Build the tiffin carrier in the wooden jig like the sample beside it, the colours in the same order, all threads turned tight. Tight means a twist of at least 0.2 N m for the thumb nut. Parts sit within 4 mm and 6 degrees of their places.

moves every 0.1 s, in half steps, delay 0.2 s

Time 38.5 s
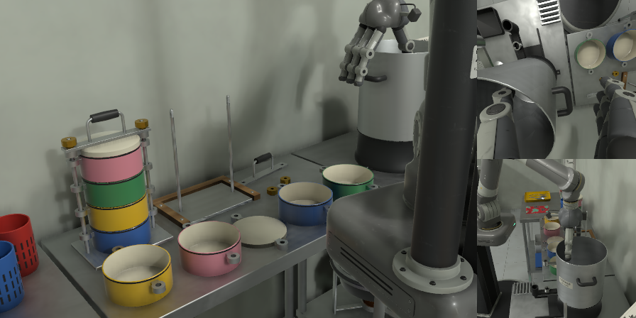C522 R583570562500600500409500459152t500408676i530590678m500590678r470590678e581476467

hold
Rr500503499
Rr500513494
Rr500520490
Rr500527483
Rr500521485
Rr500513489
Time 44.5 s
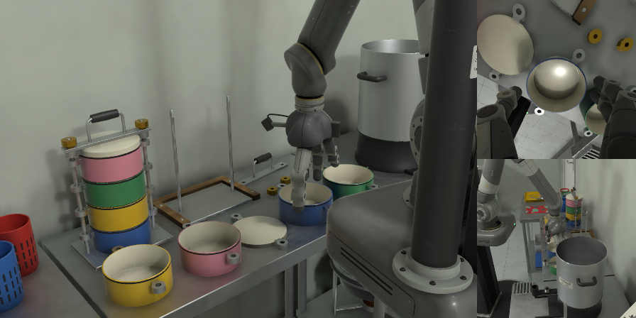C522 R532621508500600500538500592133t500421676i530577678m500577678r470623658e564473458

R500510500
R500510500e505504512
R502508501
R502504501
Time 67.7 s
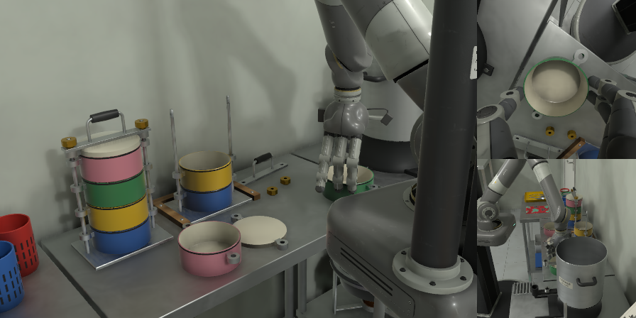C522 R556624533500600500463500407115t500429676i530564678m500567678r470621661e530488465

R500496500t500525500i500482499m500478500r500492506
R500474500500494500500t500522500i500485499m500480500r500494504e490496481
R498446499500486500500t500518500i500487499m500482500r500495504e481492463
R489418494500472500500t500515501i500490500m500485500r500495503e498474444
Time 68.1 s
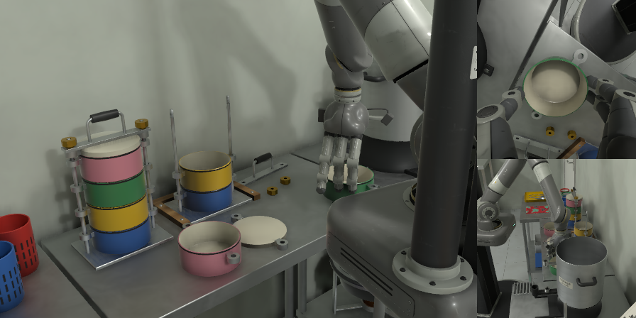C522 R556623533500600500463500407112t500430677i530561679m500565678r470612667e530488465

R478400491500458500500t500512501i500493500m500487500r500495503e527454433
R461398484500452500500t500509501i500495500m500490500
R442408476500452500500t500507501i500496500m500491501r500496502
R427420471498452499500t500506501i500497501m500492501
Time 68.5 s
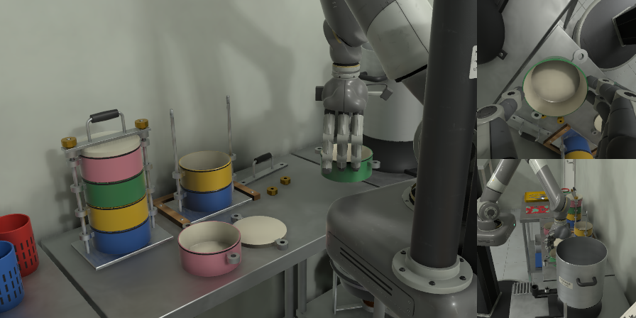C522 R554607532500600500483500402112t500429676i530561678m500565678r470606671e531482454

R418428470498450499500t500505500i500498500m500493500
R411438471500450500500
R404446467500450500500t500508501i500496500m500492501r500499500
R401452468498452499500t500509501m500492501r500498501
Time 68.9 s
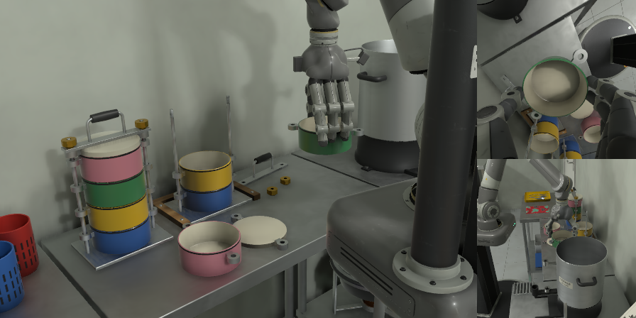C522 R542590527500600500515500401113t500429676i530562678m500565678r470602673e542473439

R400458472498452499500t500507501r500497501
R396462474500452500500r500496502
R397464477499452502500e489504499
R396468483499452502500t500508501r500496501e475510505
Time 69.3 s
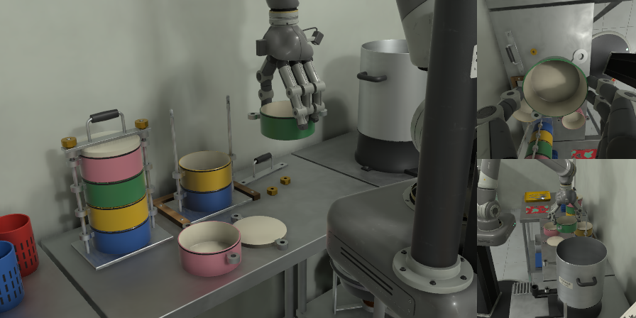C522 R520579520501600500551500414113t500429676i530562678m500565678r470600674e546470433

R394472491499452502500
R395476497499454502500t500510501i500495500m500491500
R406482507500460500500t500515501i500491500m500486500r500503499
R433492519500474500500t500524501i500484500m500480500r500504499
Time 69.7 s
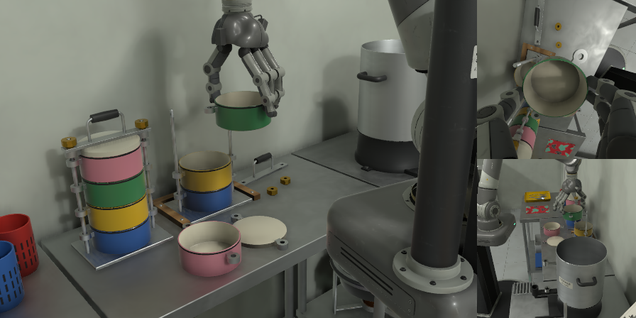C522 R494570515501600500582500443113t500429676i530562678m500565678r470595676e540473433

R459500526499488502500t500529501i500481500m500476500r500502500
R483500518t500528501m500477500r500499501
R497498505501500503500t500527501i500483500r500497501
Rt500525500m500478500
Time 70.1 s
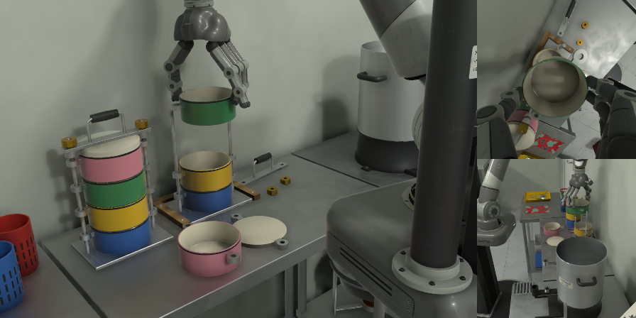C522 R478568519501600500592499462112t500429676i530561678m500564678r470598675e529478437

Rt500524500i500484500m500479500
R501500503t500523501i500485500m500480500
R498500504
R497498505500498500500t500522501
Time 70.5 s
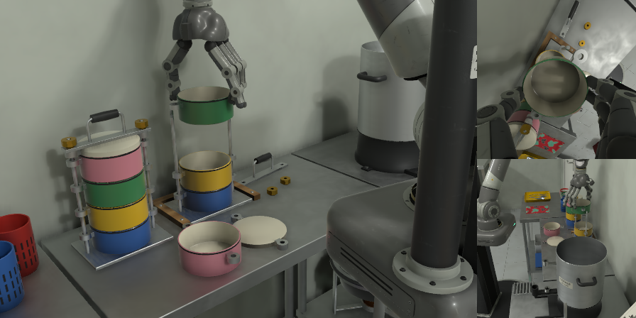C522 R477568519500600500593500462112t500430676i530561678m500564678r470595676e529479437

R496498507i500486500m500481500
R495500509t500521501
R495500509r500499500
R495500509
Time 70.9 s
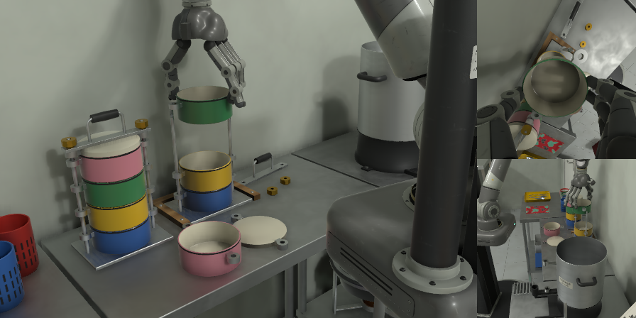C522 R477568520500600500593500463112t500429676i530561678m500564678r470595676e528479438

R496498507500498500500
R496500507
R496500507
R494500506498500499500
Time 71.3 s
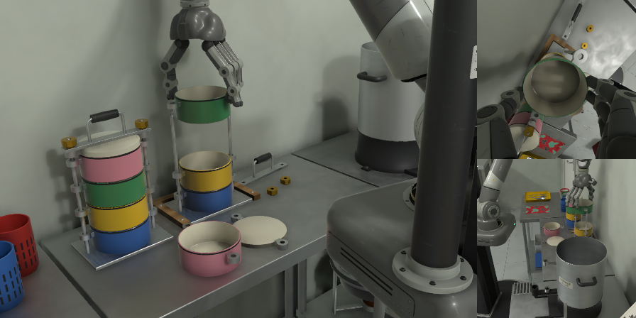C522 R476568522500600500593500463112t500429676i530561678m500564678r470594676e526480440

R495502504
R498508504
R502508501
R502506501
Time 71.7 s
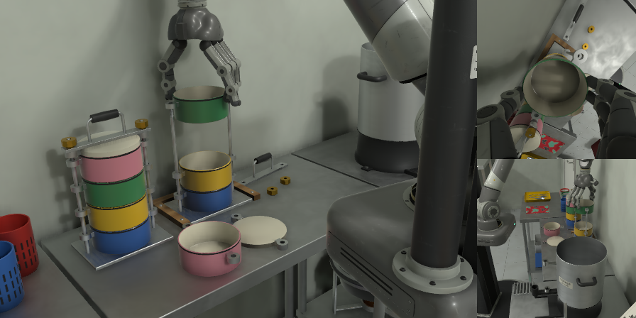C522 R475569524501600499593499464112t500429676i530561678m500564678r470594676e524482441

R500506500
R500506500
R500504500
hold
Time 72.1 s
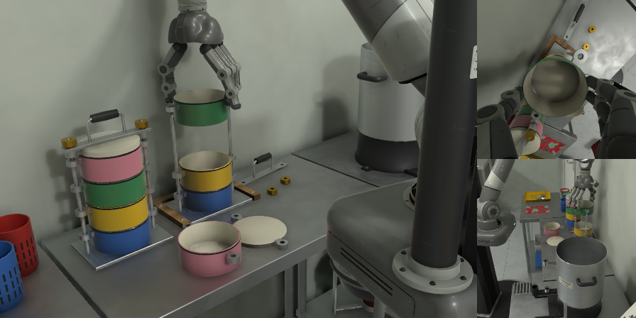C522 R475571524501600499593499464112t500429676i530561678m500564678r470594676e524482442

hold
hold
R503518499
R503540499
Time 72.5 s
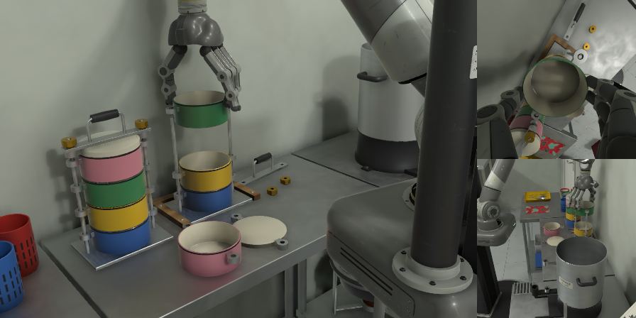C522 R475572524501600499593499464112t500429676i530561678m500564678r470594676e524482442

R500562500
R499574502
R499572502
R500562500
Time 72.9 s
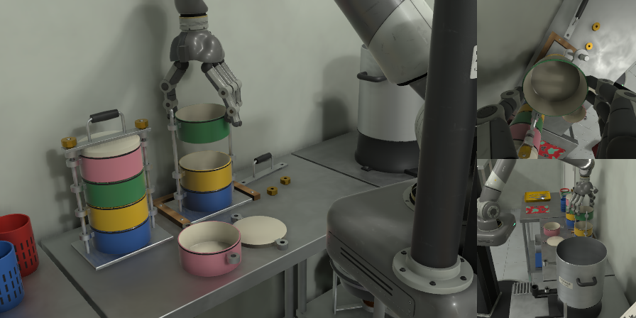C522 R475582524501600499593499464112t500429676i530561678m500564678r470594676e521484442

R503544499
R501528498
R501512498
hold
